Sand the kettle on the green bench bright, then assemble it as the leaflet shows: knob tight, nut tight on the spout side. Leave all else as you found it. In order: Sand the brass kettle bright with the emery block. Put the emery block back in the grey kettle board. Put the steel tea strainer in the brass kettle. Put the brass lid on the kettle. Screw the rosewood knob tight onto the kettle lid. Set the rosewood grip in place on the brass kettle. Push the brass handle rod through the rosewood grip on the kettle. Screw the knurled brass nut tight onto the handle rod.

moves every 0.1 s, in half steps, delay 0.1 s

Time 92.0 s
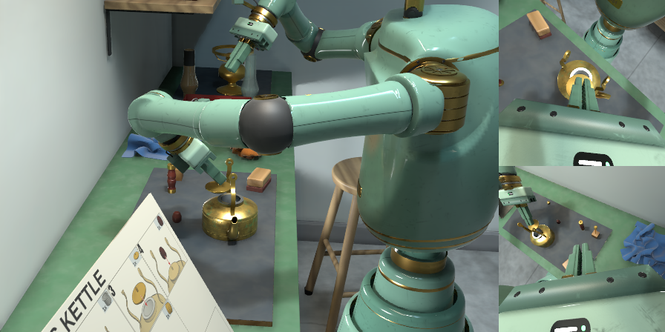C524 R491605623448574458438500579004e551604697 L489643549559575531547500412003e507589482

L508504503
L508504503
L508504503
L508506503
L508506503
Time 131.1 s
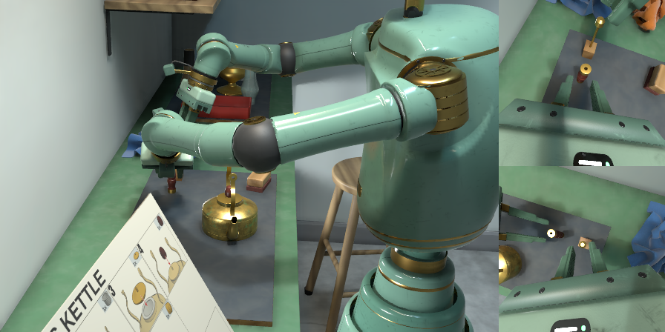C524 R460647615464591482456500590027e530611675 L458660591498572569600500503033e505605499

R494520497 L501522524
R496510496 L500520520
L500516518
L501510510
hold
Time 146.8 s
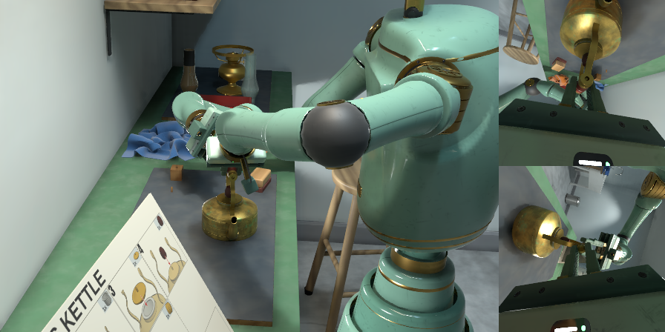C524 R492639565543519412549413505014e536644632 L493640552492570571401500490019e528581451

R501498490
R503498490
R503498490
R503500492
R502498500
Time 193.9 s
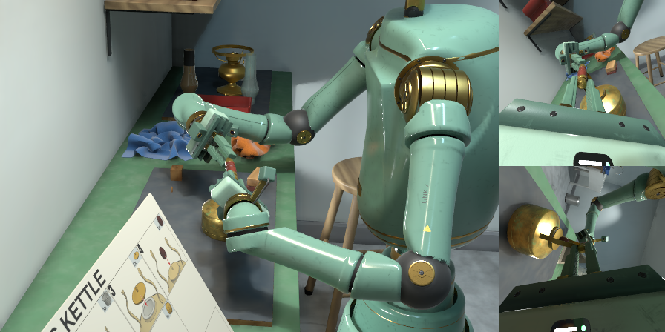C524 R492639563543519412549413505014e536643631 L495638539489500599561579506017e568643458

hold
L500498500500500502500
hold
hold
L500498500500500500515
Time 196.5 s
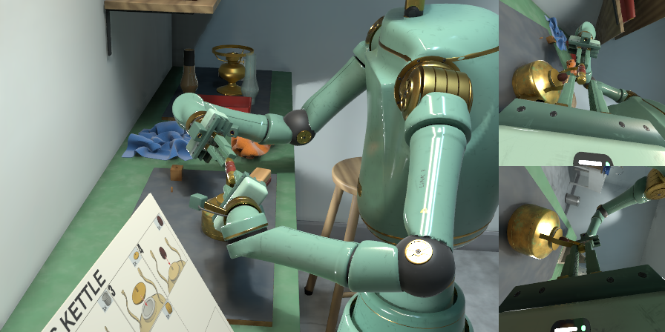C524 R492639563543519412549413505014e536643631 L495638536490500599537407504026e563628446

L500500514
L500500514500500498500
L499498512500500500474
hold
hold
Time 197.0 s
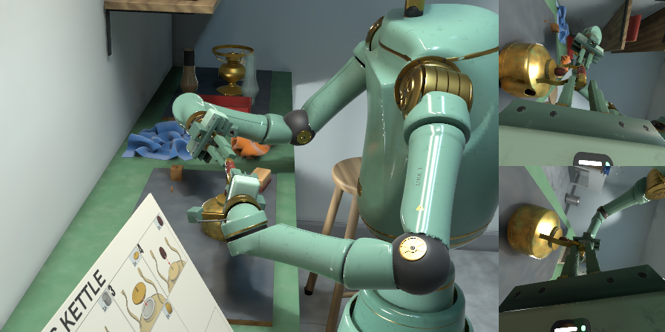C524 R492639563543519412549413505014e536643631 L494638539489500599520402502017e562629447

L502498502
hold
hold
L500498502495502547500
L500498502489502592500
L500498502488500606500
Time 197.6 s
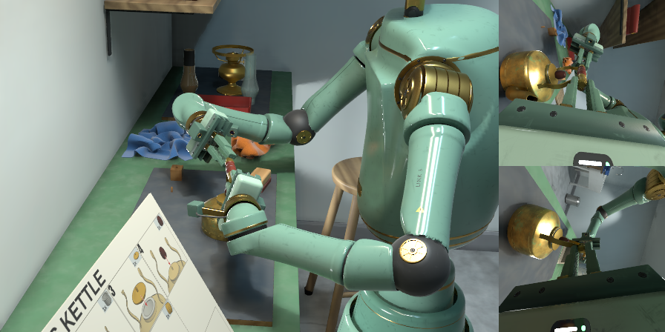C524 R492639563543519412549413505014e536643631 L494638539490500599542409504017e562630448

L502498502488500608500
L502498502489500610500
L502498502488500608500
L502500502488500606500
L500500502488500608500
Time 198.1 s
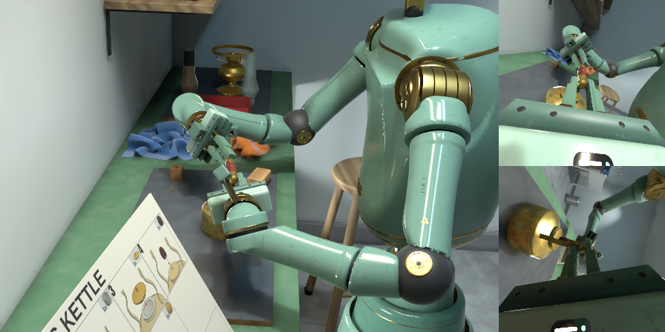C524 R492639562543519412549413505014e536643631 L495638539489500599599498511018e566638453

L500500502487500610500
L500500502486500608500
L502498502488500608500
L500498502490500600500
L500500502493500563500
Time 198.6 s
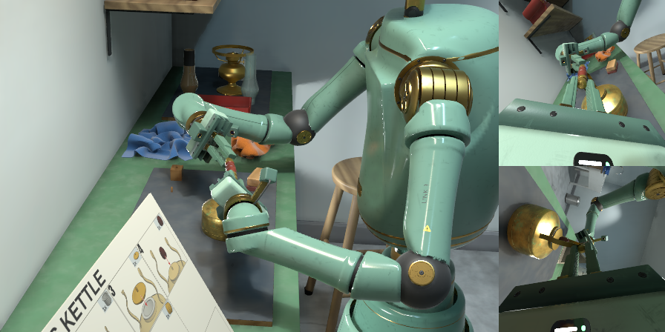C524 R492639562543519412549413505014e536643631 L495638539489500599562578507017e568642457

hold
hold
hold
L500498502500500500515
L500498502500500500507
hold
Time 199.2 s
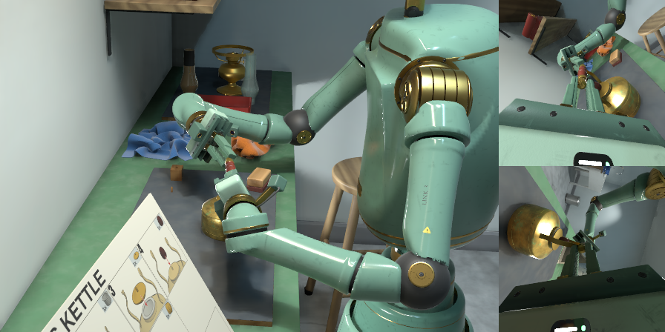C524 R492639563543519412549413505014e536643631 L494638539490500599547588505031e568643459

hold
hold
hold
L503500492
L502500484499498494500
L502500484505500455505
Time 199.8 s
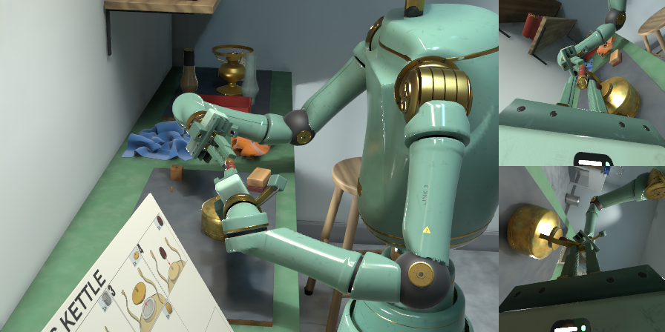C524 R492639563543519412549413505014e536643631 L495638539490500599547588505023e568643458

L503498490510500412500
L501498494512500394497
L502498498514500392500
L502500500513500390500
L502500500513500390500
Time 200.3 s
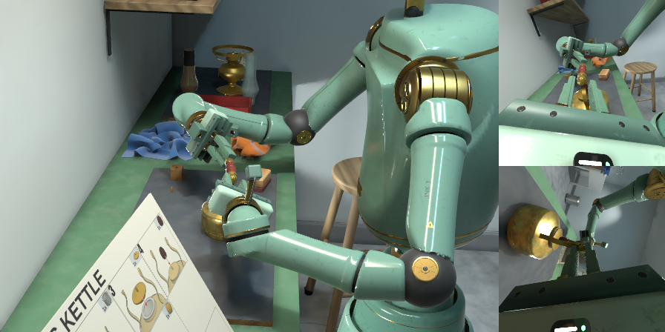C524 R492639563543519412549413505014e536643631 L495638536489500599597522511025e568638453

L500498500512500392500
L500498500512500392500
L502500500513500390500
L502500500513500390500
L502498500511500390500
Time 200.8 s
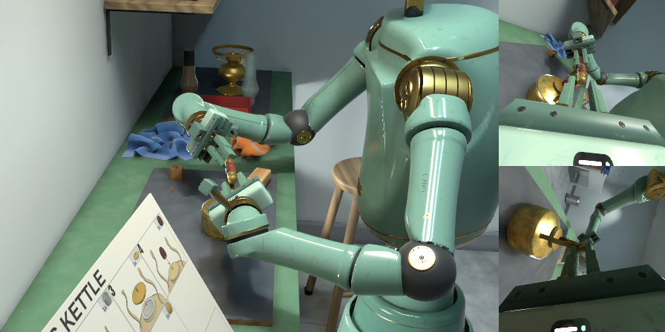C524 R492639563543519412549413505014e536643631 L495638536489500599568427507025e565631448

L500500502510500400500
L501500508507500437500
L500498514
L500498514
L499498512500500500474
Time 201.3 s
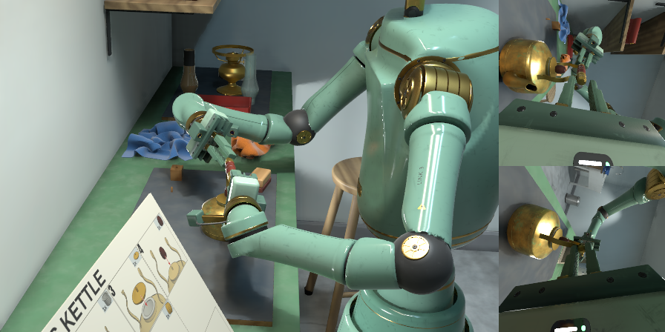C524 R492639563543519412549413505014e536643631 L495638538489500599515401502025e562628447

hold
hold
hold
hold
hold
L500498502495500545500
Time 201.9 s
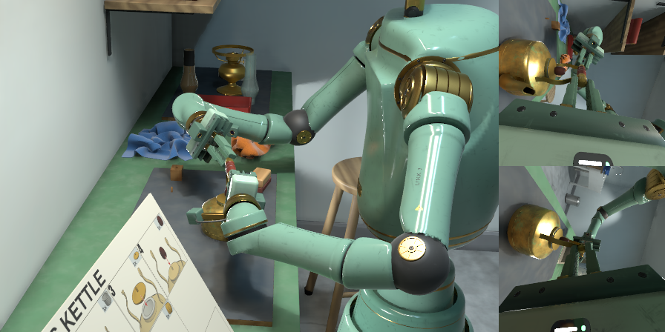C524 R492639563543519412549413505014e536643631 L495638539489500599515401502017e562629447

L500498502490500590500
L502498500488500608500
L502498500488500608500
L502498502488500608500
L500500502488500608500
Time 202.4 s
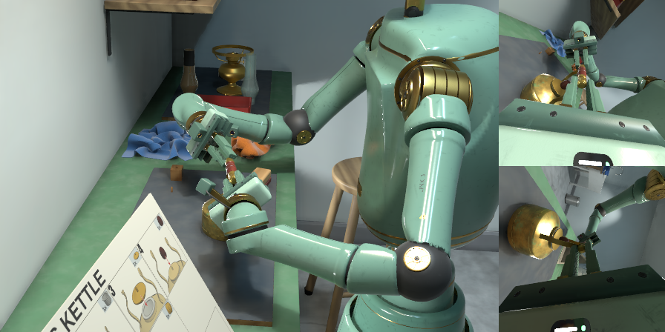C524 R492639562543519412549413505014e536643631 L495638539489500599583445509017e564634450

L500500502488500608500
L500500502488500608500
L500500502486500608500
L502500502486500608500
L502498502488500608500
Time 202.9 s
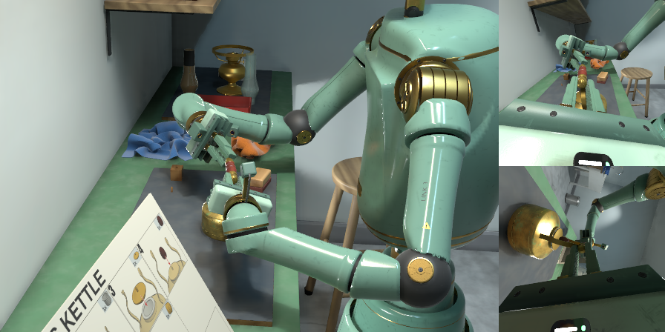C524 R492639562543519412549413505014e536643631 L495638539489500599585552509017e567641456

L500498502490500600500
L500498502491500563500
L500498502497500523500
hold
hold
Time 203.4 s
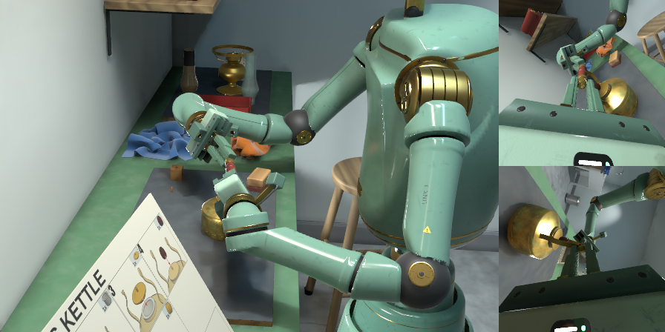C524 R492639562543519412549413505014e536643631 L494638539489500599552585505017e568643458

L500498502500500500515
L500498502500500500507
hold
L502500500
hold
hold
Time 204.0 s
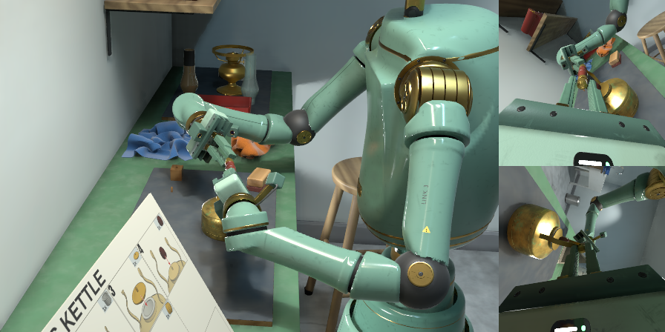C524 R492639562543519412549413505014e536643631 L494638539490500599552585505024e568643458

hold
L501498494
L502498486501500494505
L502500484507500455500
L503500490510500414497
L503500494512500394500
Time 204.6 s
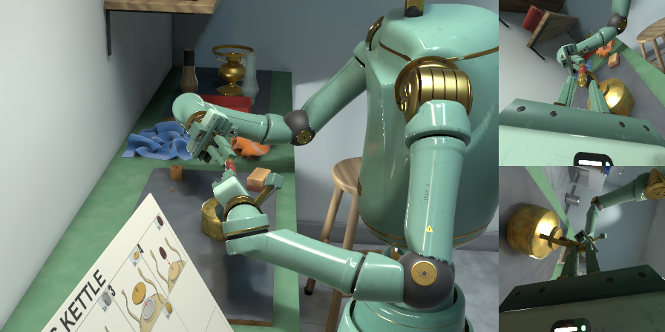C524 R492639562543519412549413505014e536643631 L495638537489500599563577507029e568642457

L502498498511500390500
L500498500511500390500e491472477
L500498500513500390500
L502500500514500392500
L502500500512500392500
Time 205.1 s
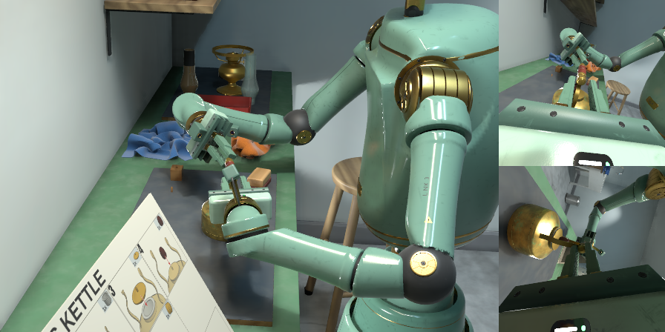C524 R492639562543519412549413505014e536643631 L495638536490500599596476510026e566634450

L502498500511500390500
L500498500511500390500
L500500502511500390500
L500498502512498398500
L501498508507498437500
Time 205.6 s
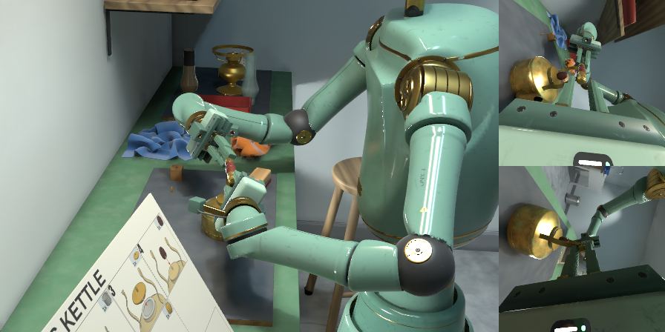C524 R492639562543519412549413505014e536643631 L495638536490500599528404503026e563627446

L502500514
L500498514500500498500
L499498512500500500474
hold
hold
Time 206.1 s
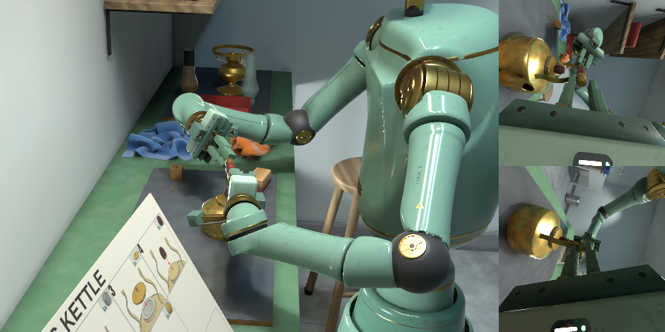C524 R492639562543519412549413505014e536643631 L494638539489500599510400501017e562628447

hold
hold
hold
L500498504495500545500
L500498504491500592500
L502498502488500608500
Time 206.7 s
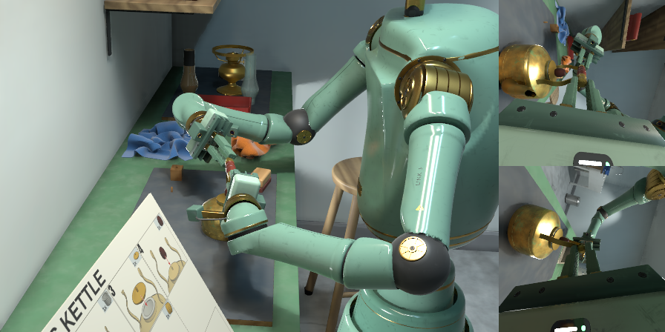C524 R492639563543519412549413505014e536643631 L494638539489500599541409505017e563630448

L502498502489500610500
L500498502489500610500
L500498502488500608500
L500500502486500608500
L500500502486500608500
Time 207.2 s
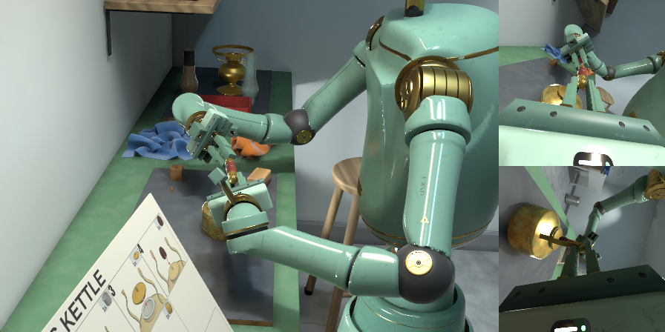C524 R492639562543519412549413505014e536643631 L495638539489500599599487511018e566637453

L500498502487500610500
L502498502488500608500
L502500502488500608500
L500500502488500602500
L500498502492500565500
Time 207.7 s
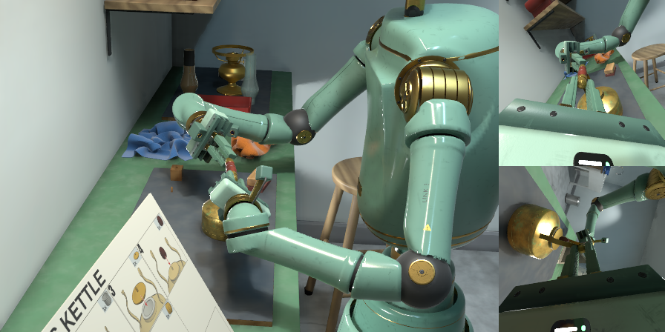C524 R492639562543519412549413505014e536643631 L495638539489500599570571508018e568642457

hold
hold
hold
L500500502500500500515
L500500502500500500507
hold
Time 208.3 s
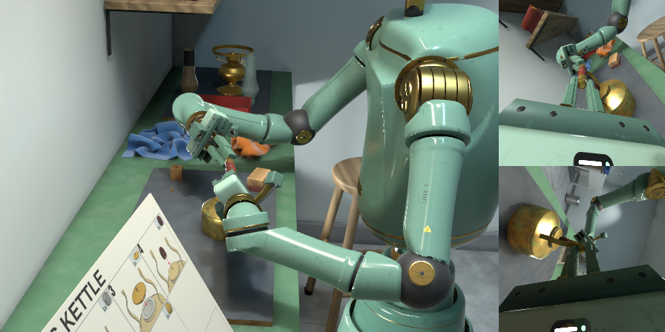C524 R492639562543519412549413505014e536643631 L495638539489500599556583506018e568643458

hold
L502498500
hold
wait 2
L501500492500500500505
L502500486501500494500
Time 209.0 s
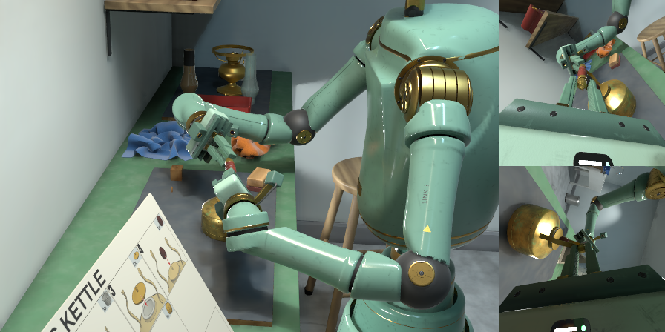C524 R492639562543519412549413505014e536643631 L494638539489500599556583506025e568643458

L502498486505500457500
L503498488511500418497
L501498494511500402500
L502500498512500398500
L502500500512500400500
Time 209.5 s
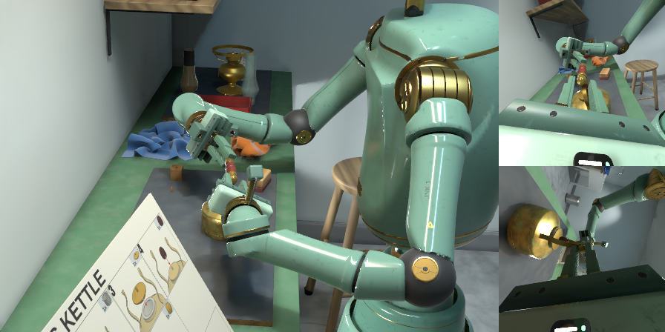C524 R492639562543519412549413505014e536643631 L495638536489500599596527510026e568638454

L502500500510500400500
L500498500510500398500e487472477
L500498500512500398500
L502500500512500398500
L502498500510500398500
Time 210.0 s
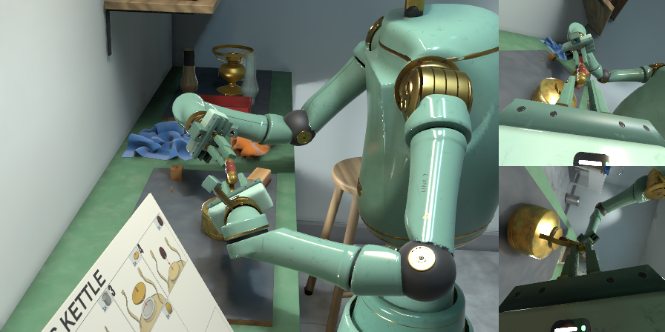C524 R492639562543519412549413505014e536644631 L495638536489500599576436508026e565632449

L502498502510500398500
L500500502511500406500
L499500508507500443500
L500498514502500480500
L502498516
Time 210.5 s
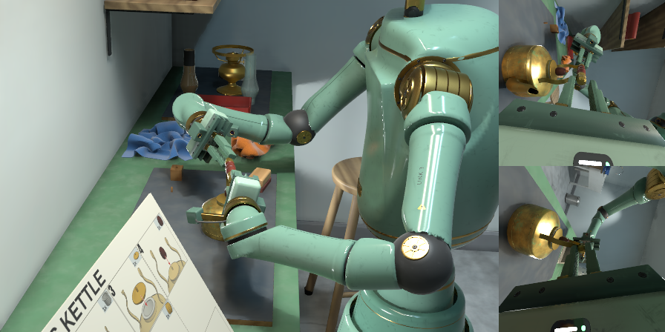C524 R492639562543519412549413505014e536643631 L495638538490500599522402502026e562628447

L499498512500500500474
hold
hold
hold
hold
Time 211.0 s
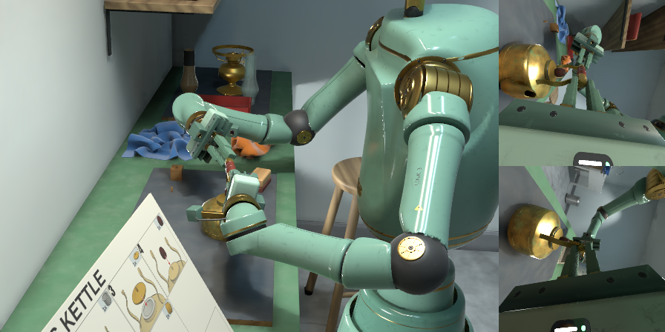C524 R492639562543519412549413505014e536643631 L494638539490500599522402502016e562629447

hold
L502498502495500547500
L502498502491500592500
L500498502488498608500
L500498502488500608500
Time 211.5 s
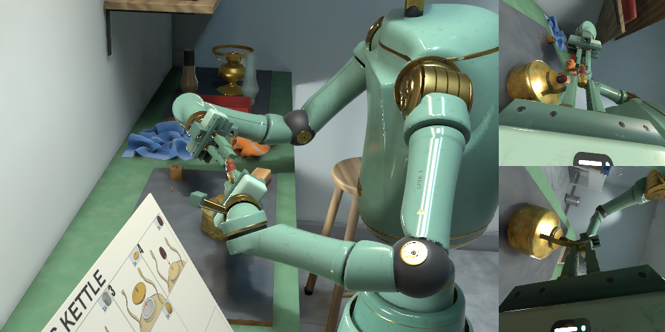C524 R492639563543519412549413505014e536643631 L494638539489500599568427507018e564632449

L502498502488500608500
L500500502488500606500
L500500502488500608500
L500500502486500608500
L500498502486500608500
